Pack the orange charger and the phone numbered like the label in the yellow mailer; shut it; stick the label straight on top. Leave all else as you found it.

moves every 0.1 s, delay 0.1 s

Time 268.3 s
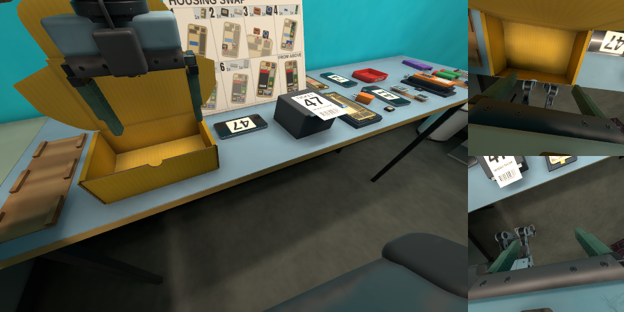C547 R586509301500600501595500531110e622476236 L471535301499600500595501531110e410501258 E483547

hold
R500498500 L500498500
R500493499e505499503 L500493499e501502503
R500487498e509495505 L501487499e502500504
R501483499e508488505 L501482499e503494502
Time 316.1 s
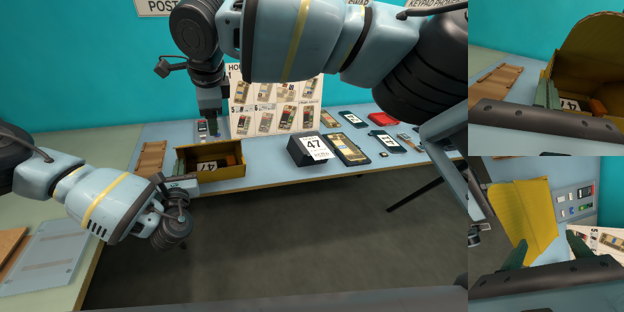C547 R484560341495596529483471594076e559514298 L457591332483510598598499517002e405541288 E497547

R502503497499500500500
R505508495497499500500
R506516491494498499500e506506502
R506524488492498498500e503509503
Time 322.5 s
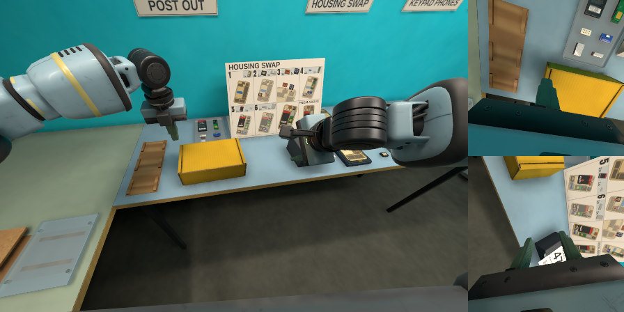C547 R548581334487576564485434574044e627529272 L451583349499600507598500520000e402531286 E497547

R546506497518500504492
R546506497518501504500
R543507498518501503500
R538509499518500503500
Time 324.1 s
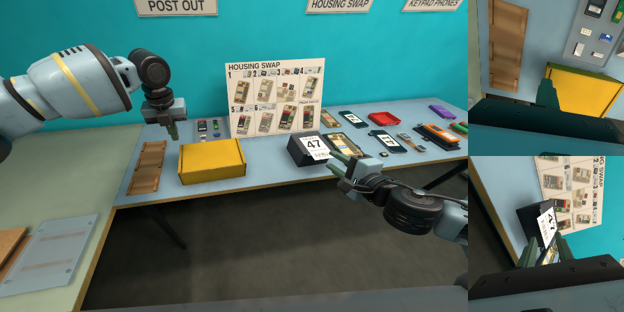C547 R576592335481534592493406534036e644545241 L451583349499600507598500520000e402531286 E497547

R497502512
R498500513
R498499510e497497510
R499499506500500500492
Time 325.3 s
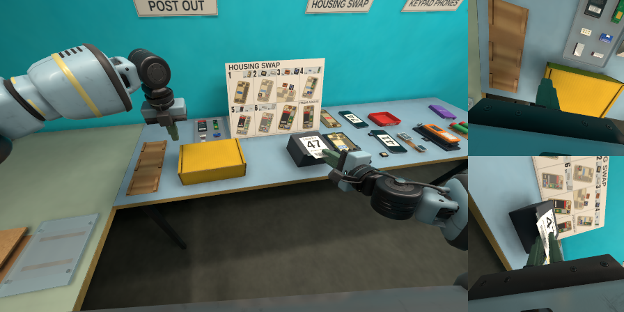C547 R575593342481534592493406534005e642545247 L451583350499600507598500520000e402531286 E497547

R500500500500500500497
hold
hold
R500497500
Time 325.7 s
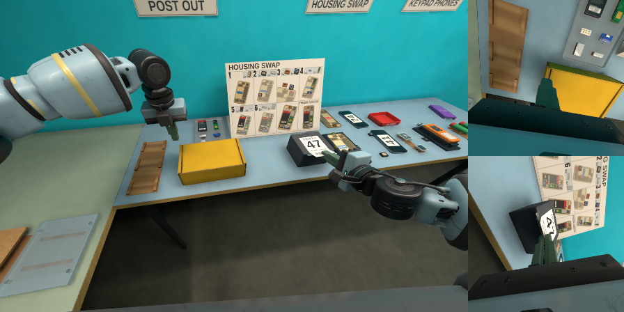C547 R575593342481534592493406534000e642545247 L451583350499600507598500520000e402531286 E497547

R500492501
R500486500
R499480498
R496475496
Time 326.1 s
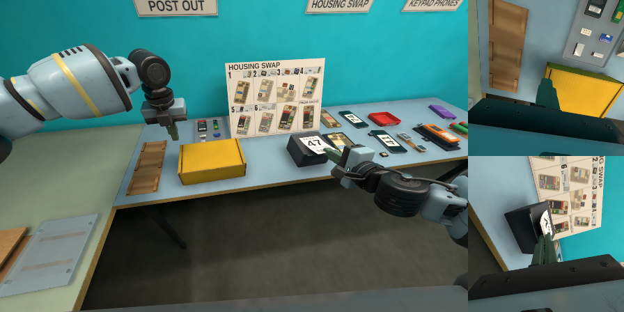C547 R575587341481534592493406534000e643544246 L451583350499600507598500520000e402531286 E497547

R491474495
R480478497501500500500
R468485500502500500500
R457492504e481495544
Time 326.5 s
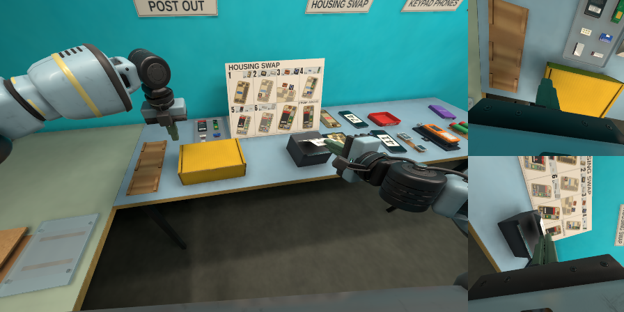C547 R566577340481533593494406532000e641542251 L451583350499600507598500520000e402531286 E497547

R450498508502500500500e472498554
R447500510503500501500e467500555
R448501509
R448501509502500500500
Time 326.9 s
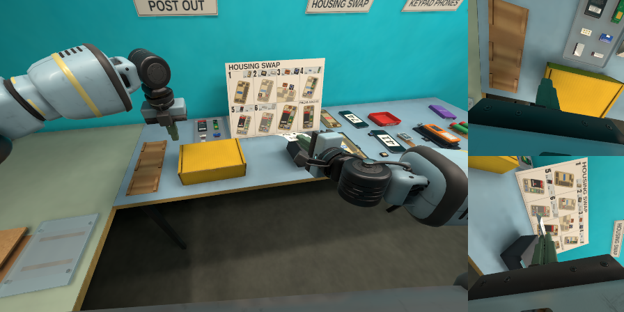C547 R544577344481530594494405529000e627542274 L451583349499600507598500520000e402531286 E497547

R448501509502500500500
R447501507502500500500e451505539
R448501504502500500500e450503534
R448501499502500501500e451507528
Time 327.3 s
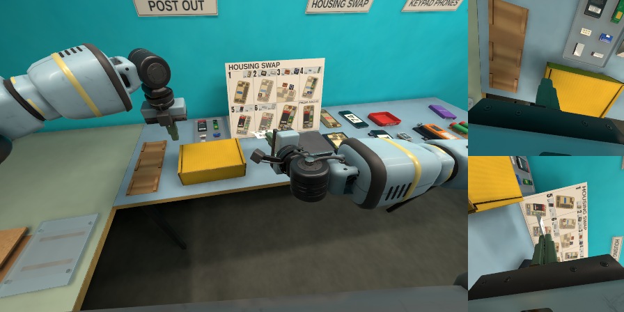C547 R520577347481527594494404526000e605544291 L451583350499600507598500520000e402531286 E497547

R450502494502500501500e450509523
R450503489503500500500e450511519
R451505486e449512515
R453506486502500501500e452511511
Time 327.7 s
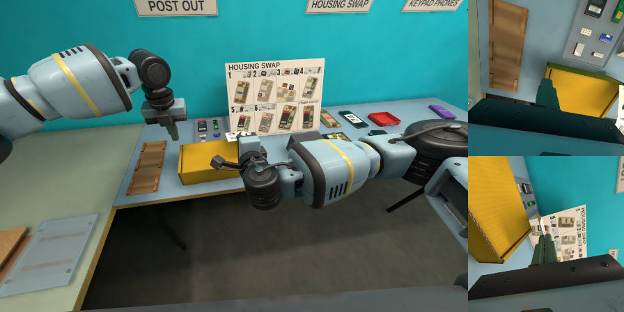C547 R498579342481524595495403523000e583549300 L451583350499600507598500520000e402531286 E497547

R457507487502500501500e454513506
R466507489e464510503
R476506492501499500500e475507501
R487505496e487504500
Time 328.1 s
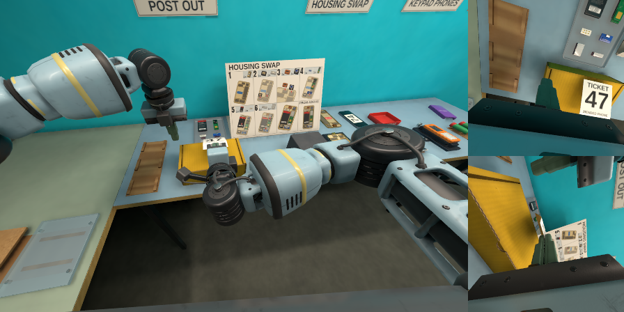C547 R482582337481521596496402521000e567553301 L451583349499600507598500520000e403531286 E497547

R495502498
hold
R500501500500500500500
hold
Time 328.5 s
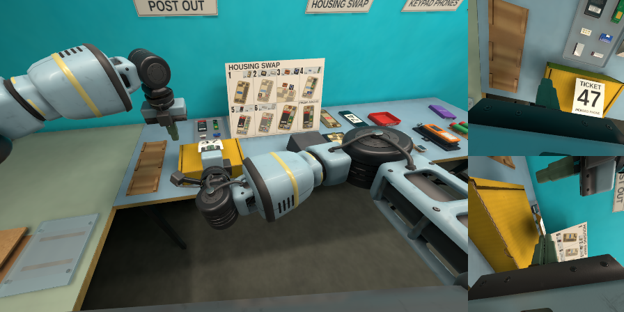C547 R481582337481521596496402521000e565554301 L451583350499600507598500520000e402531286 E497547

hold
R501502499 L506501501
R501506498 L513502502
R501511497 L524503503
R500515495 L533505504e526499510
